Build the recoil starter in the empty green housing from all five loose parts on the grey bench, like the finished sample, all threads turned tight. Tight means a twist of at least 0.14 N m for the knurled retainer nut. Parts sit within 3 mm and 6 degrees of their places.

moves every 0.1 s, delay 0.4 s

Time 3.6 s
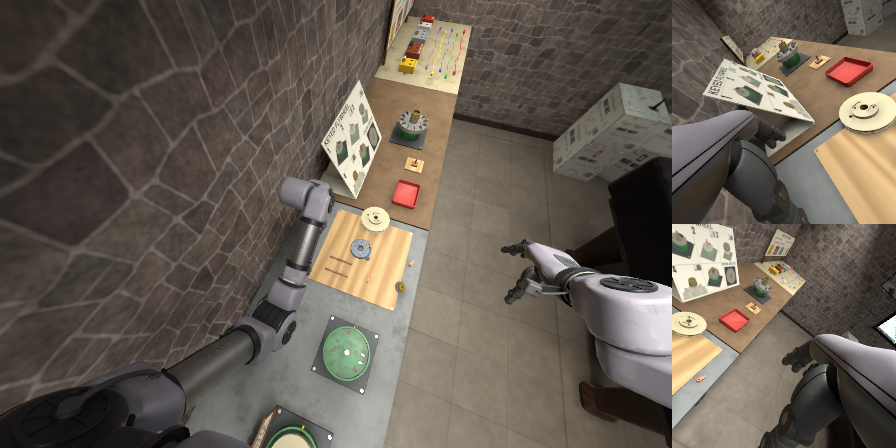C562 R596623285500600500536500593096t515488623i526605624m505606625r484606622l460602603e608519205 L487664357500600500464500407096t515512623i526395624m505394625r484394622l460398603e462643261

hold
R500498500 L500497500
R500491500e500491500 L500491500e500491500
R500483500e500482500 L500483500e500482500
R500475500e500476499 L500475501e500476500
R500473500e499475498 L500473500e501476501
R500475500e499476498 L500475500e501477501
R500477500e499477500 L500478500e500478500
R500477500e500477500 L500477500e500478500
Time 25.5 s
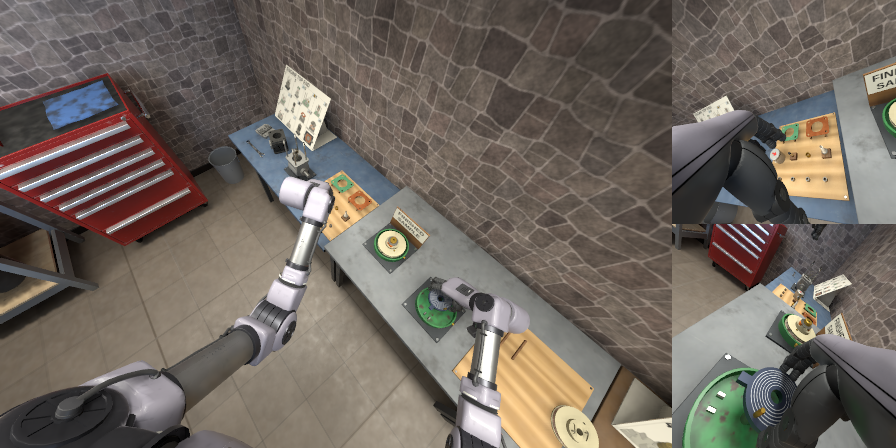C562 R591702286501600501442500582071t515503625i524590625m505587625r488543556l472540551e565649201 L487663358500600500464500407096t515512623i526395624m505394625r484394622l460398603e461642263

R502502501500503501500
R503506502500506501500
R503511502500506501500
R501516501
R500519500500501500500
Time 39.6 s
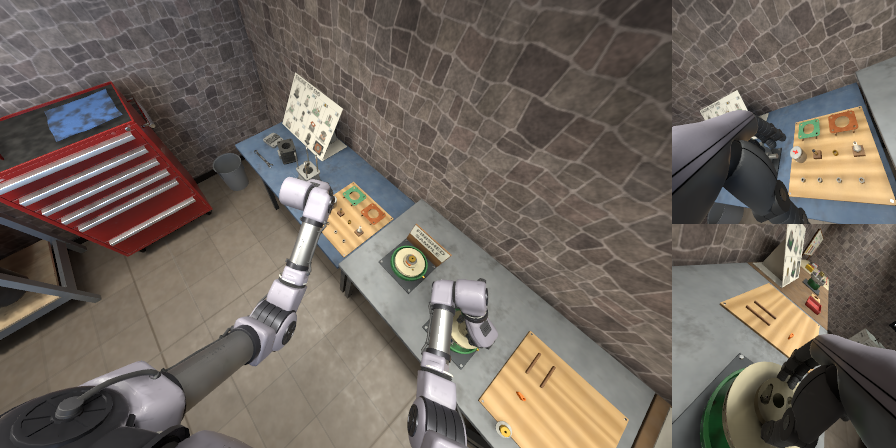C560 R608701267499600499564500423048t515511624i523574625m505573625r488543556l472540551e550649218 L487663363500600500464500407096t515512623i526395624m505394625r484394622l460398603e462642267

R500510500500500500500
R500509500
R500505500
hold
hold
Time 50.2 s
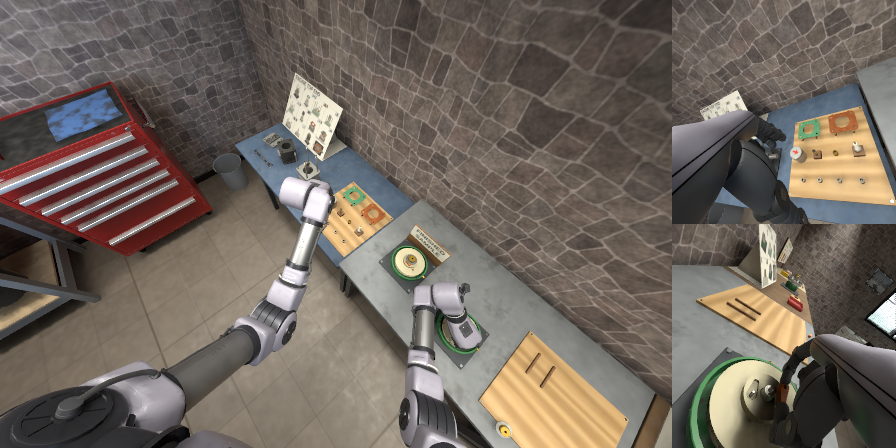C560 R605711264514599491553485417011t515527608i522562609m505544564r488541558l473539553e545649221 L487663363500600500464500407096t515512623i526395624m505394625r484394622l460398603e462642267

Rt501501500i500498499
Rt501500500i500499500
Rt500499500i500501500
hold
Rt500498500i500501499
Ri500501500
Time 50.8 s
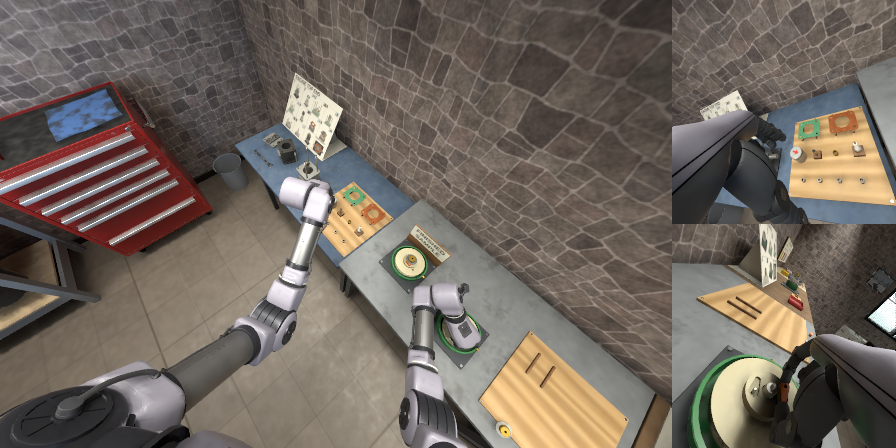C560 R604712264514599492553486416011t515528607i522563609m505544564r488541558l473539553e545649221 L487663363500600500464500407096t515512623i526395624m505394625r484394622l460398603e462642267

Rt500495501i501504500
Rt499495501i500503500
Rt499494501
Rt500495501
R499493500500501500500
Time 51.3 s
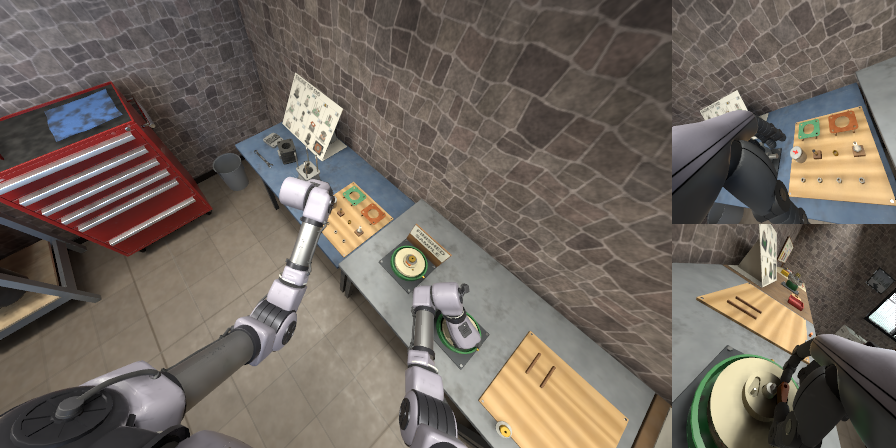C560 R604712264514599492553486416013t515526607i523565609m505544564r488541558l473539553e545649221 L487663363500600500464500407096t515512623i526395624m505394625r484394622l460398603e462642267

R500479499
R505473486501502501500t500501501i500501500m500500503r500499502l500499502
R514479463502504502500t500503500m500500506r500499505l500499504
R522489443502505502500t500504500m500500506r500499506l500499505
R526495433502505502500t500502500m500500506r500500505l500500504
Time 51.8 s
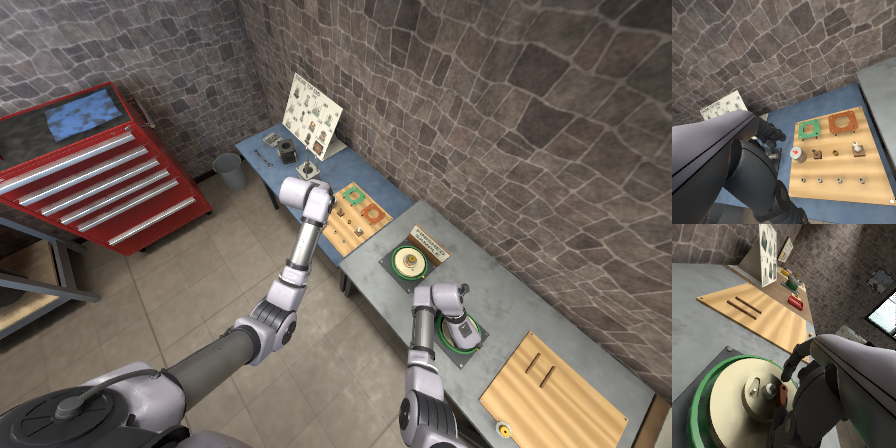C560 R604712264514599492553486416019t515522607i523568609m505544564r488541558l473539553e545649221 L487663363500600500464500407096t515512623i526395624m505394625r484394622l460398603e462642267

R526499432501505502500m500500504r500500503l500500503
R526500432501505503500m500500503r500500502
R527500431502505503500
R527499431502505503500
R527500430502505503500
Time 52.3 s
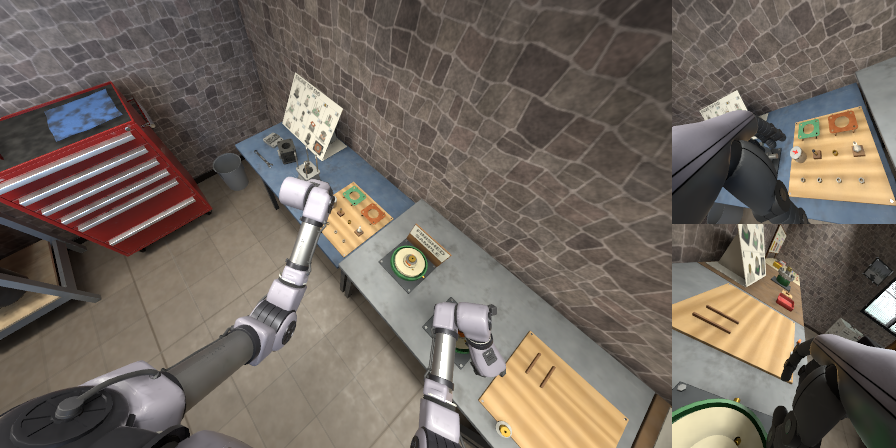C560 R611703248511599494548490413018t515523608i523569609m505544570r489540563l473538557e551653201 L487663363500600500464500407096t515512623i526395624m505394625r484394622l460398603e462642267

R527500431502505503500
R526500433502506503500
R526501432501506503500
R522507444501505503500
R514517464502504503500
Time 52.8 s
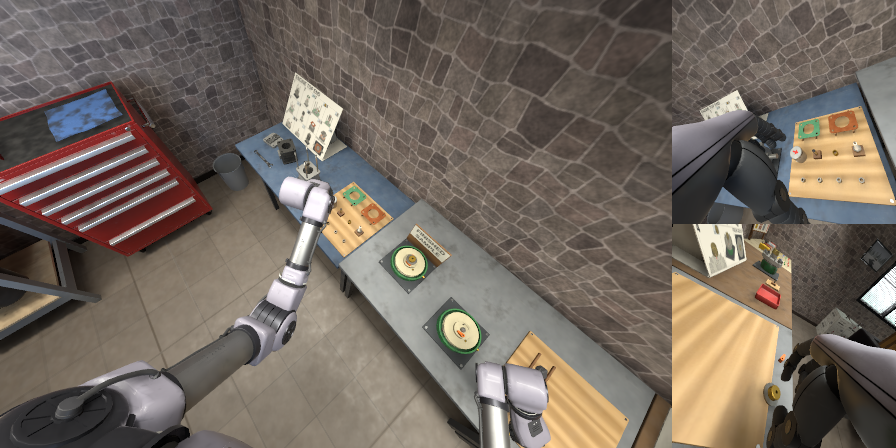C560 R625703209505600497540495408018t515523608i523569609m505543574r489540566l473538559e570645164 L487663363500600500464500407096t515512623i526395624m505394625r484394622l460398603e462642267

R506518483
R501510494500501501500
hold
hold
hold
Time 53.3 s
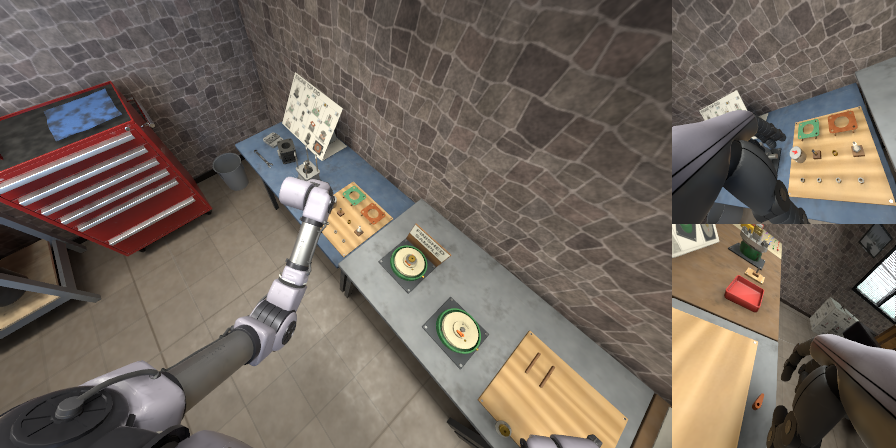C560 R637706179501600500532500405018t515523608i523569609m505544574r489540566l473538559e589620142 L487663363500600500464500407096t515512623i526395624m505394625r484394622l460398603e462642267

R502512499500506500500t500499500i500501500
R503524498500511500500
R502531498500513500500i500501500
R501530498500511500500
R501526498500508500500
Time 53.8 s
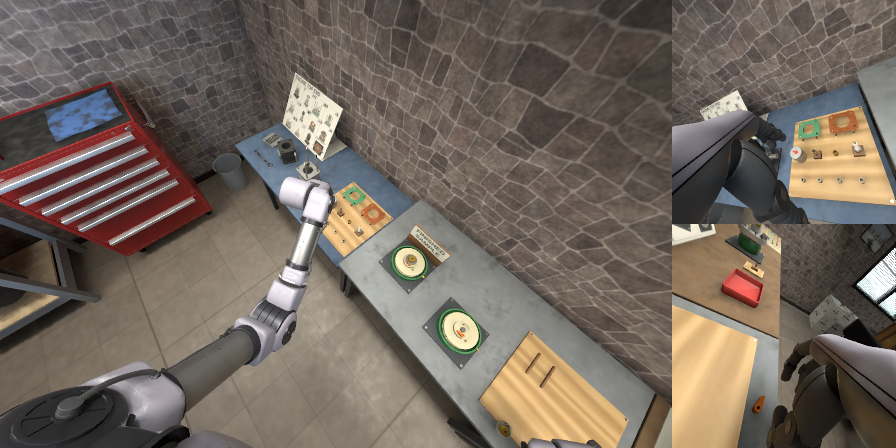C560 R637709178500600500531500405018t515523608i523569609m505544574r489540566l473538559e588621143 L487663363500600500464500407096t515512623i526395624m505394625r484394622l460398603e462642267

R500521499
R500512500
hold
hold
hold
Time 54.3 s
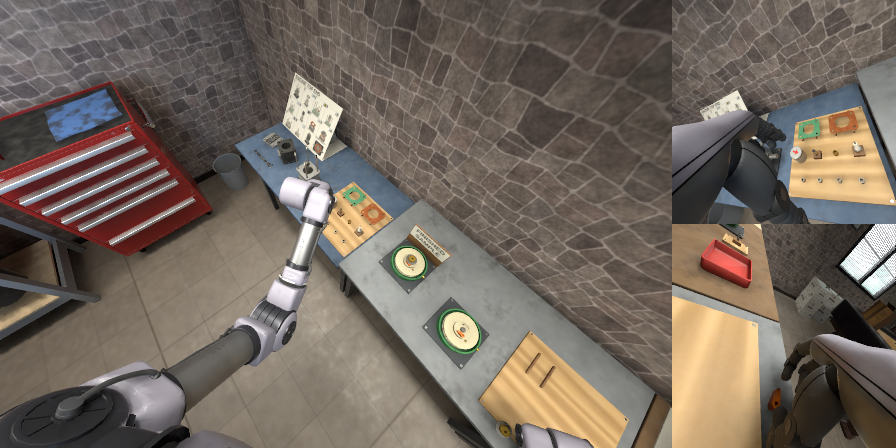C560 R638723177499600500513500401019t515523608i523570609m505544574r489540566l473538559e583633154 L487663363500600500464500407096t515512623i526395624m505394625r484394622l460398603e462642267

Rt500502500i500498500
Rt500505500i499495500
hold
Ri499495500
Ri499495500
Rt500498500i500499500
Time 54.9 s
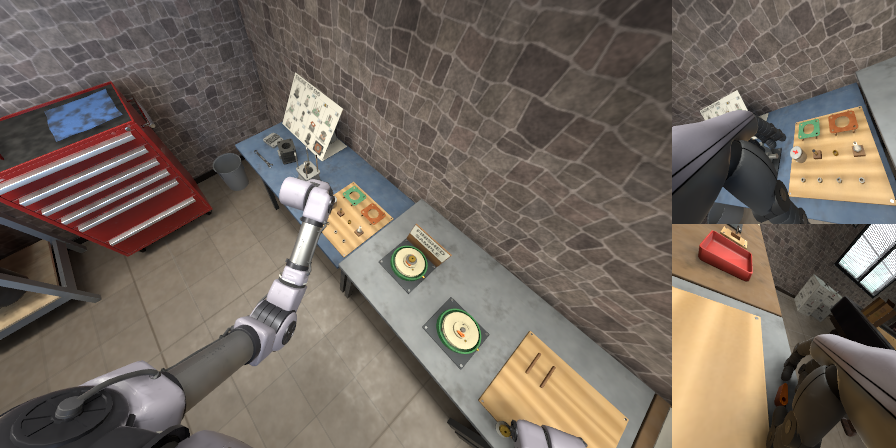C560 R638726177500600500512500401018t515523608i523569609m505544574r489540566l473538559e581636156 L487663363500600500464500407096t515512623i526395624m505394625r484394622l460398603e462642267

Rt500499500i500498499
Rt501502499i500498498m500500497r500500497l500500497
R500498500
R500486500t501505499i500496499m500500497r500500497
R501472500500499500500t500504499m500500497r500500497l500500498
R500458503500498500500m500500497l500500498
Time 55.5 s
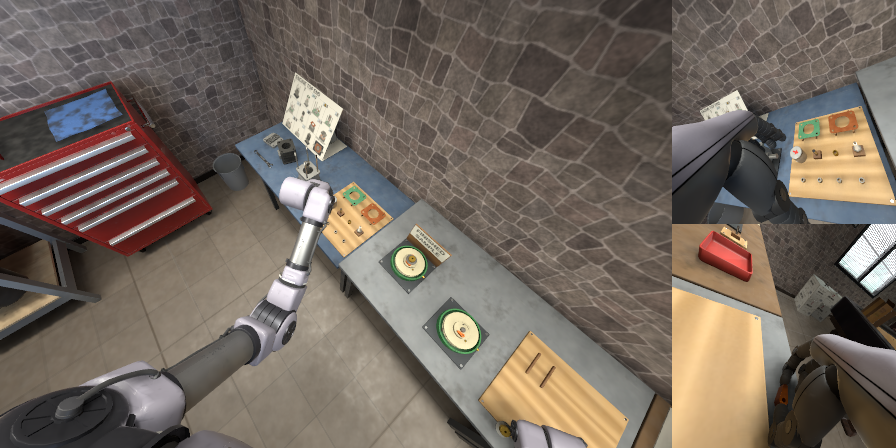C560 R638726177500600500512500401013t515525608i522563610m505544574r489540566l473538559e581636156 L487663363500600500464500407096t515512623i526395624m505394625r484394622l460398603e462642267

R497452511500497500500t500505499m500500497r500500497l500500498
R491463530500495501500i500496499m500500497r500501497l500501498
R485479548500494501500m500500497
R480492563500493501500
R480497566500493500500m500501498r500501499l500501499
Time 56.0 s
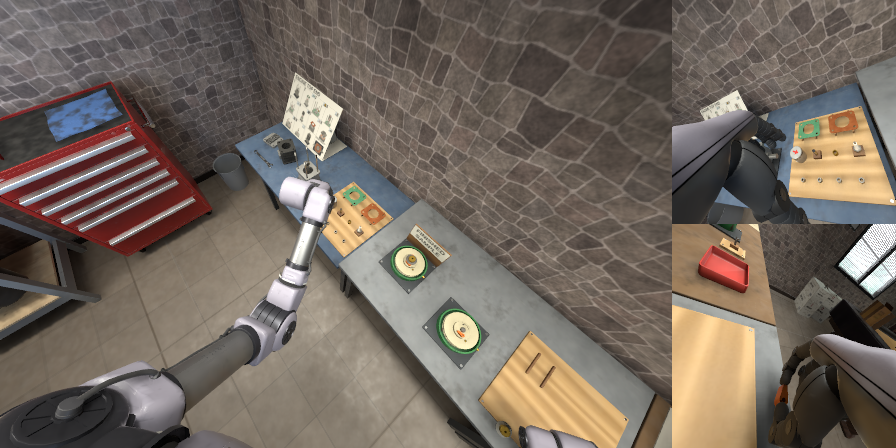C560 R638718177500600500513500401011t515527608i522562609m505544570r489540561l473538555e586628149 L487663363500600500464500407096t515512623i526395624m505394625r484394622l460398603e462642267

R480500569500493500500
R480501570500492500500
R479501570500492500500
R479500568500493500500
R479500569500493499500
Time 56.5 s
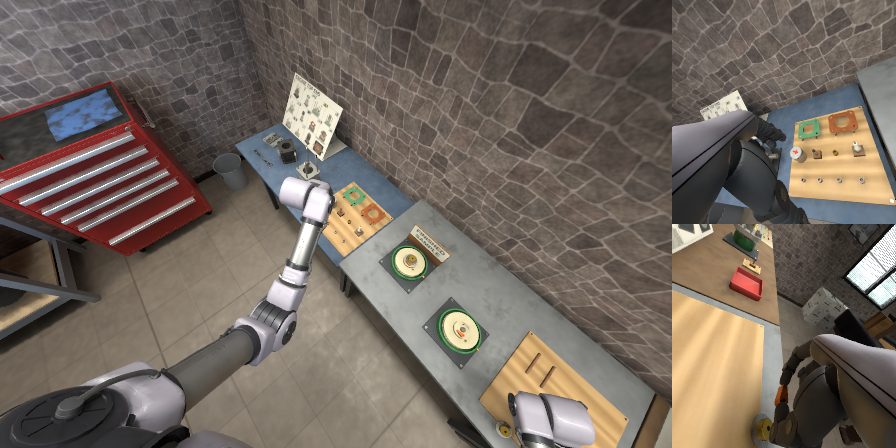C560 R631704201500600501524501403011t515527608i522563610m505544565r488541558l473539553e581637159 L487663363500600500464500407096t515512623i526395624m505394625r484394622l460398603e462642267

R480500569500492499500
R480500567500492500500
R481500566501493500500
R483500557501494499500
R486502545501495499500
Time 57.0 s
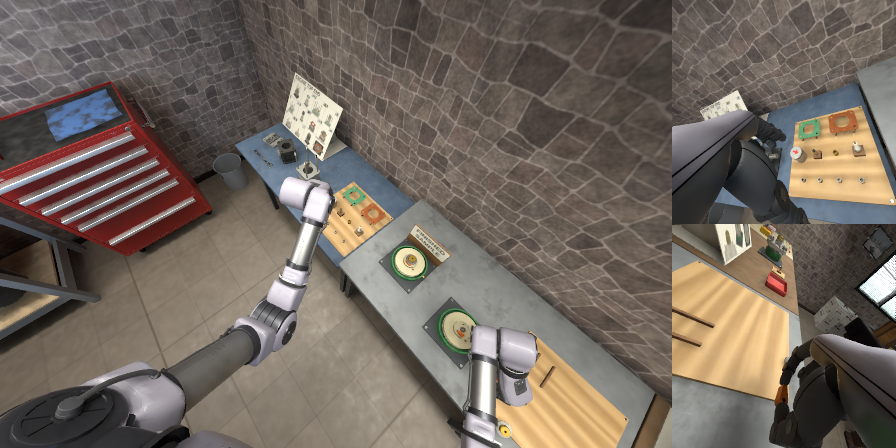C560 R621705236500600501536501407011t515527608i522563610m505545564r488542557l472540552e564651193 L487663363500600500464500407096t515512623i526395624m505394625r484394622l460398603e462642267

R491509528
R496516514501498500500
R499513503
hold
R500500500500500500500
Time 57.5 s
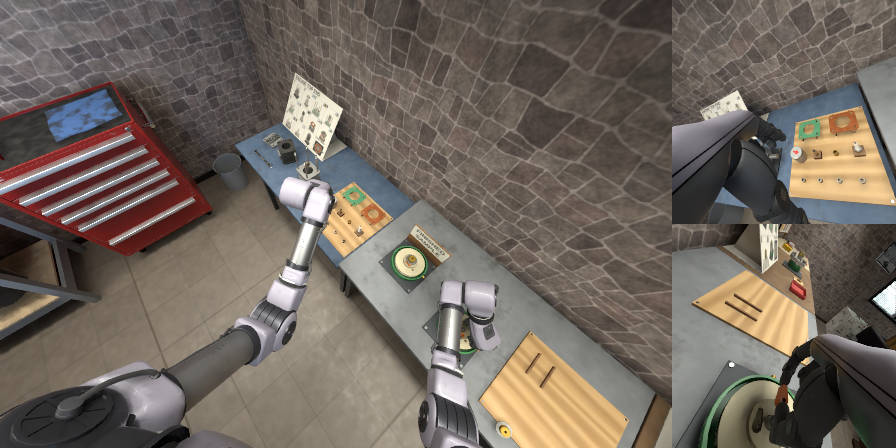C560 R612705267500600501547500412011t515527608i522563610m505545564r488542557l472540552e555648221 L487663363500600500464500407096t515512623i526395624m505394625r484394622l460398603e462642267

hold
hold
R501501500500501500500
R501501500499502499500
R501501500499502499500
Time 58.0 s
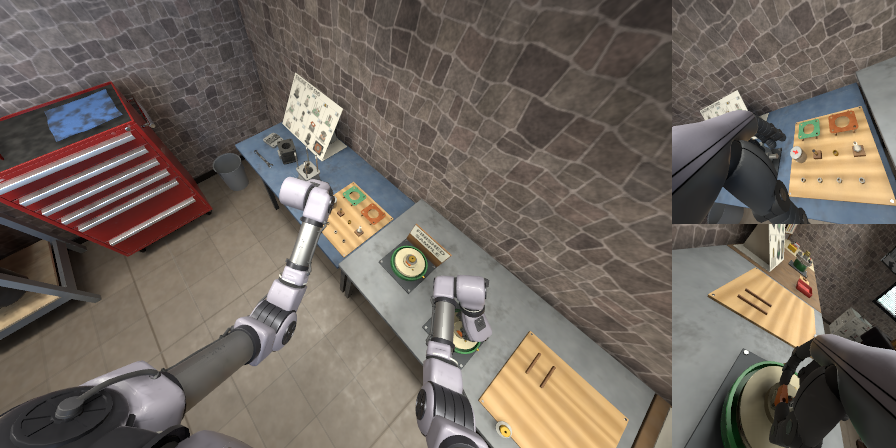C560 R610709270500600501549501413011t515527608i522563610m505545564r488542557l472540552e554646225 L487663363500600500464500407096t515512623i526395624m505394625r484394622l460398603e462642267

R500501500499502499500
R500503499
R500505500
R500507500499501500500
R500507500
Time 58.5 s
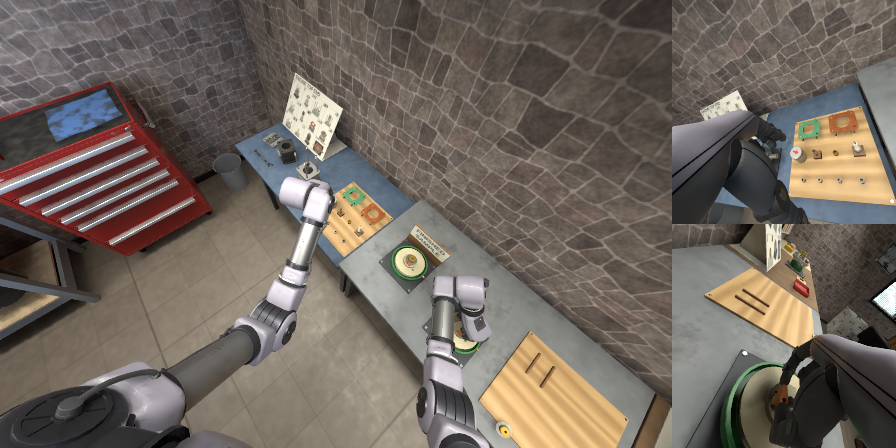C560 R611710270501600500547499412011t515527608i522563610m505545564r488542557l472540552e555646226 L487663363500600500464500407096t515512623i526395624m505394625r484394622l460398603e462642267

R500505499500500500500
R500502499t502503499i500495497
hold
hold
Rt500502499i500498499
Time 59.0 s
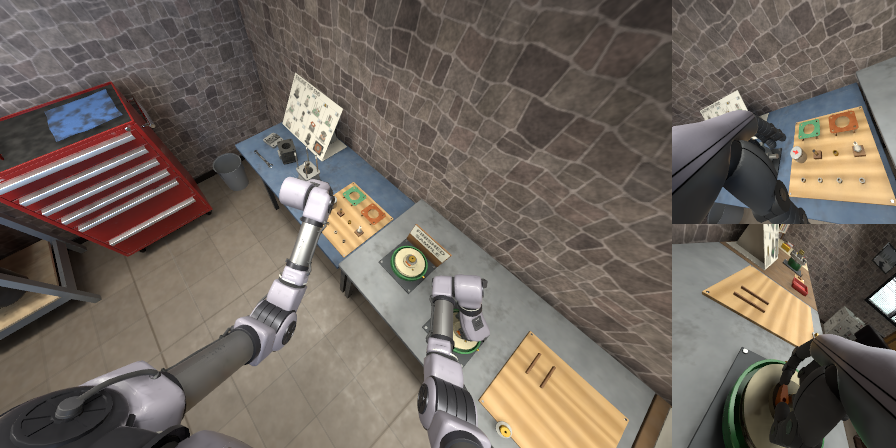C560 R611712270501600499545498411011t515528608i522563610m505545564r488542557l472540552e555645227 L487663363500600500464500407096t515512623i526395624m505394625r484394622l460398603e462642267

Rt499500500i500500501
Ri500501501
Rt500499500i500501500
Rt500499500i500501500
Rt500498500i500502500
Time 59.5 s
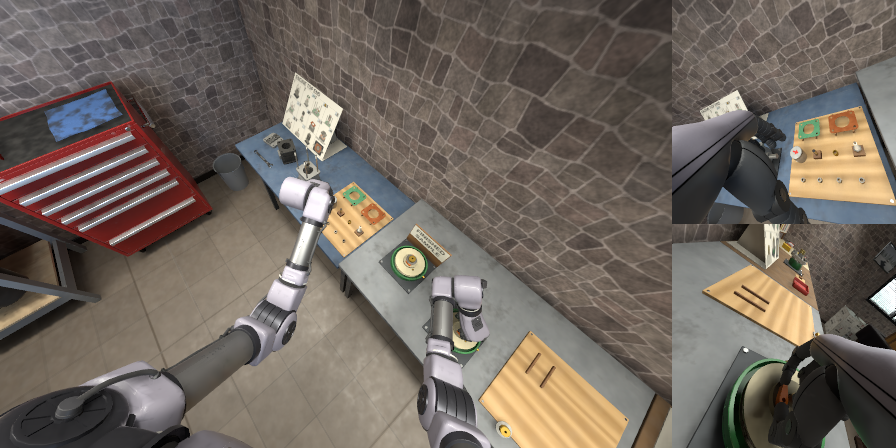C560 R611713270501600499546499411012t515527608i522562609m505545564r488542557l472540552e555645227 L487663363500600500464500407096t515512623i526395624m505394625r484394622l460398603e462642267

Rt500495501i500504500
Rt500495500
Rt500498500i500504500m500500502r500499502l500499501
hold
R500493500t500502500m500499505r500499504l500499504
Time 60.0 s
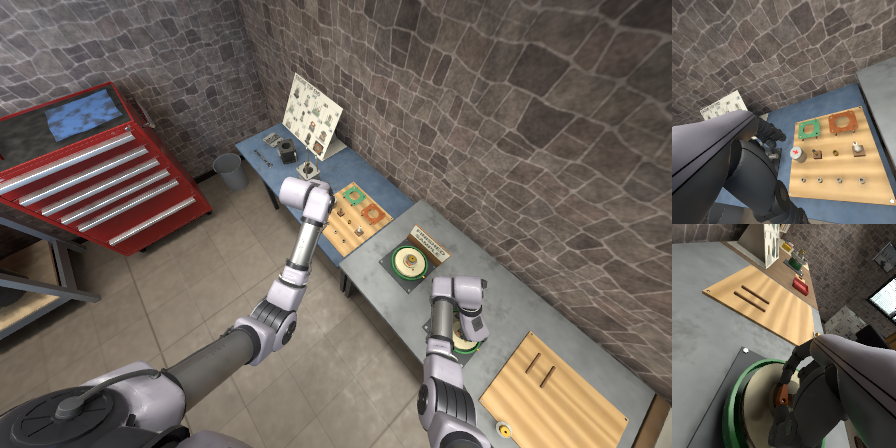C560 R611713270501600499546499411015t515525608i522565610m505545564r488542557l472540552e555645227 L487663363500600500464500407096t515512623i526395624m505394625r484394622l460398603e462642267

R500480500t501502500m500499505r500499505l500499504
R500477500i500500499m500500505r500499505l500499504
Rm500500504r500500504l500499503
R499497500m500500503
Rm500500502
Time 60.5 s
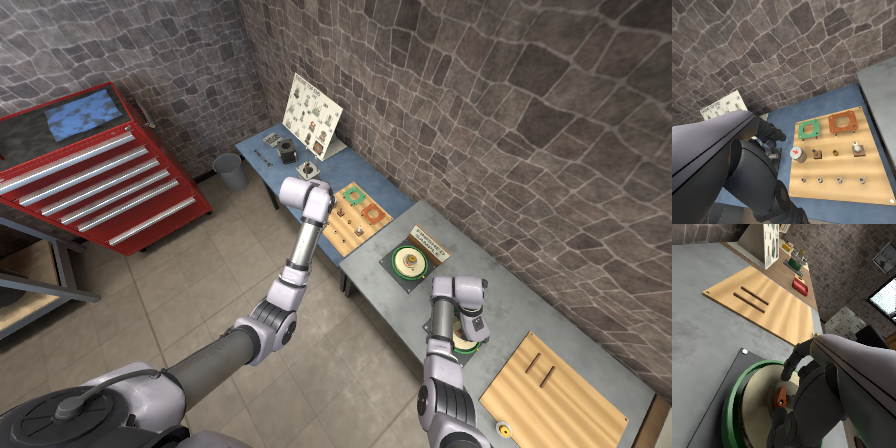C560 R611711270501600499546499411019t515522609i523569610m505544568r489541561l473538555e555645227 L487663363500600500464500407096t515512623i526395624m505394625r484394622l460398603e462642267

Rr500500501l500500501
Rt500499501i500501502m500500502
Rt500494507i501508510m500500512
Rt499482515i502522516m500509532
Rt499470514i502529513m500538547
Rt500472507i502524505m500560538
Rm500545520
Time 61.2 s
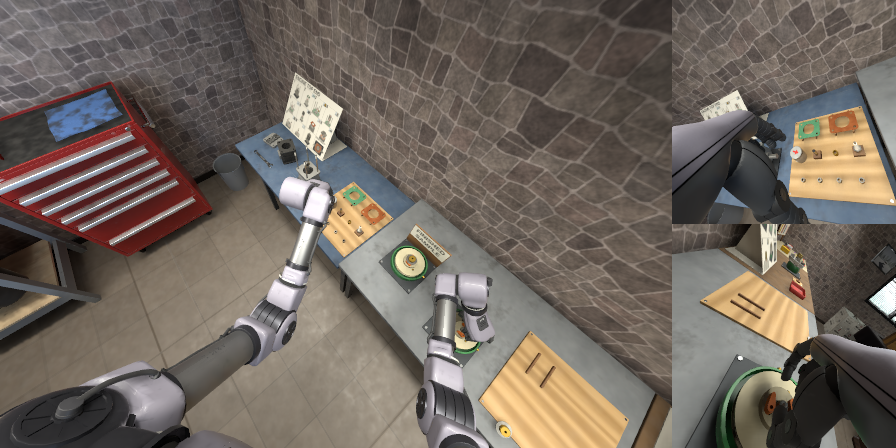C560 R611706270501600499546499411018t516524609i523570610m505544574r489540566l473537559e554646225 L487663363500600500464500407096t515512623i526395624m505394625r484394622l460398603e462642267

Rt501492498i501506498m500526502
Ri500503499m500511499
hold
R501497495501501499500t500504501i500497500m500496500
R503491487502501498500t500508502i499493501m500489500
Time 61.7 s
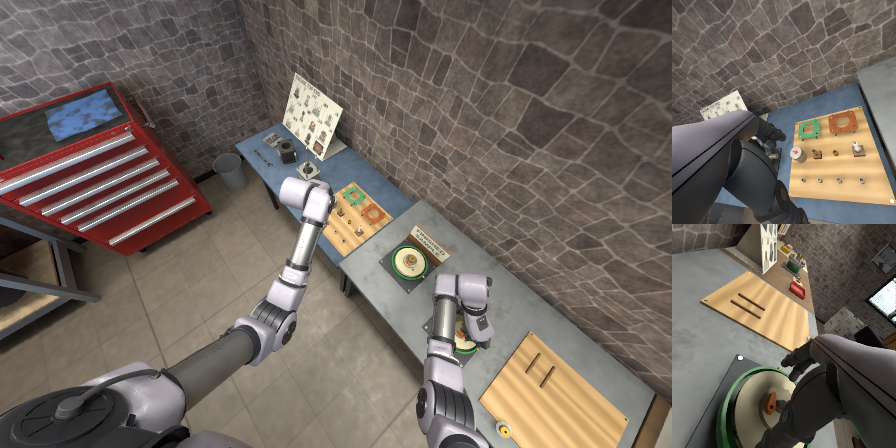C560 R611706270501600499546499411093t515491624i526602625m505595626r489540566l473537559e554646225 L487663363500600500464500407096t515512623i526395624m505394625r484394622l460398603e462642267

R506491472503501496500t500510501i499490500m500488500
R509495455504502495500t500511500i499494499m500490500
R511500441505502494500t500511500m500491500
R513500434506502494500t499510500i500496499m500490500
R514500434506502494500t499510500i499493500m500489500
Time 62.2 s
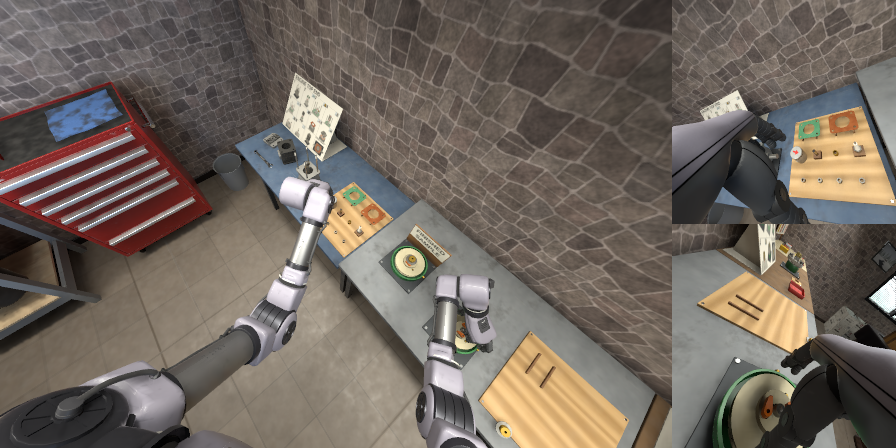C560 R611704268503600501545499411092t515492624i525598627m505599625r489540566l473537559e554647222 L487663363500600500464500407096t515512623i526395624m505394625r484394622l460398603e462642267

R514500433506503494500t500511500i499490500m500489500
R513501434506503494500t500510500i499489500m500495500
R513501433506503494500t500508500i499489500m500495500
R513503435506502494500t500502500i500496500
R513507438506502494500t500503500i500496500
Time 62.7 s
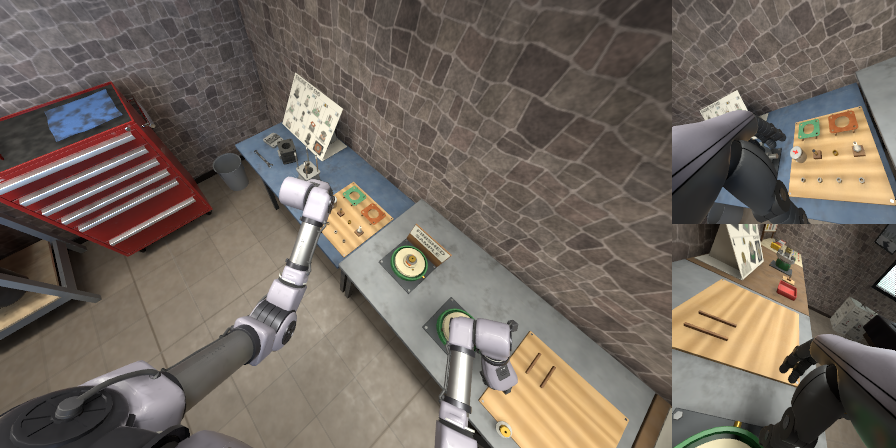C560 R617703239513599510542504409063t515508625i524589626m505583625r489540566l473537559e555653190 L487663363500600500464500407096t515512623i526395624m505394625r484394622l460398603e462642267

R509515451506502495500m500497499r500500499
R505523474504501496500t500501500m500499500r500499500
R501522493502501498500t500501500r500499500
R499512499i500499500r500500501
Rm500501500
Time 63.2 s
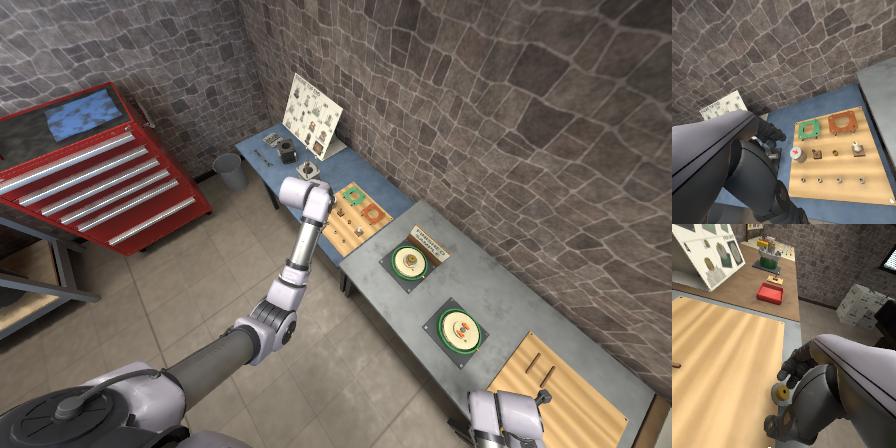C560 R624704206524595520538509408043t515518625i523577626m505575625r489540566l473537559e565640150 L487663363500600500464500407096t515512623i526395624m505394625r484394622l460398603e462642267

hold
hold
hold
R498508499501502501500
R496516498501503501500
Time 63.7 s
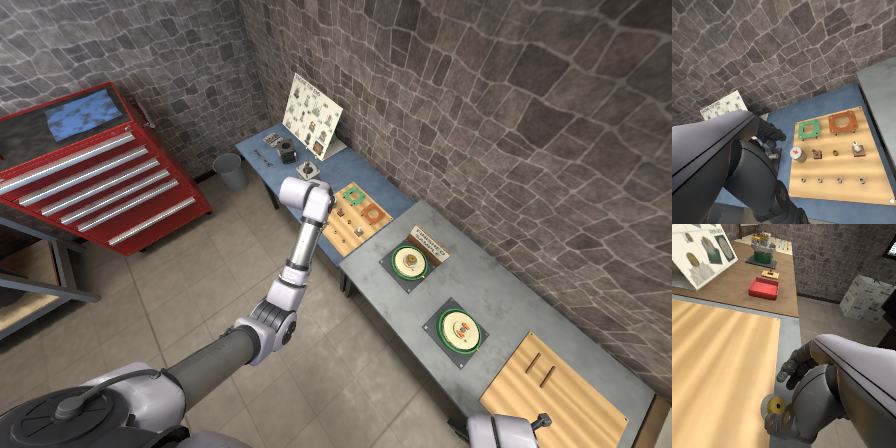C560 R626712200528593523537511408040t515519625i523574626m505574625r489540566l473537559e563638146 L487663363500600500464500407096t515512623i526395624m505394625r484394622l460398603e462642267

R498520499
R501517501501501500500
R503509502
hold
hold
R499500499
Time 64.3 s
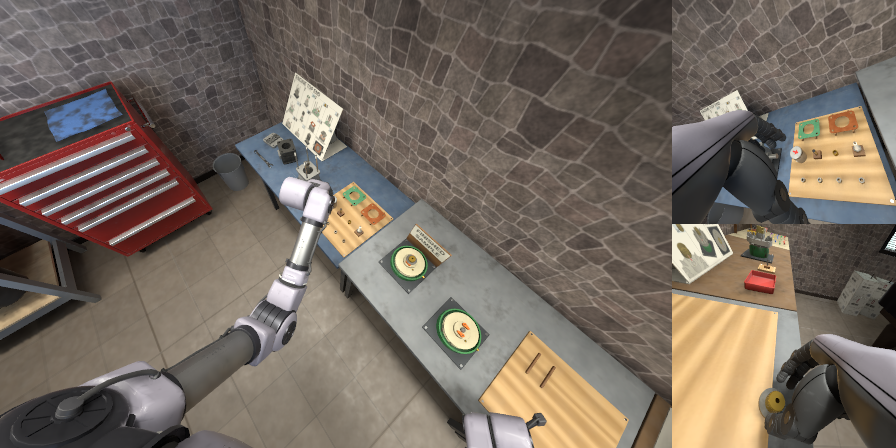C560 R625717199528593523535513407040t515519625i523574626m505574625r489540567l473537559e561640148 L487663363500600500464500407096t515512623i526395624m505394625r484394622l460398603e462642267

Rt500502500i500497500m500498500
Rt500506500i499494500m500495500
Rm500495500
Rt500505500i499494500m500495500
Rt500505500i499494500m500495500
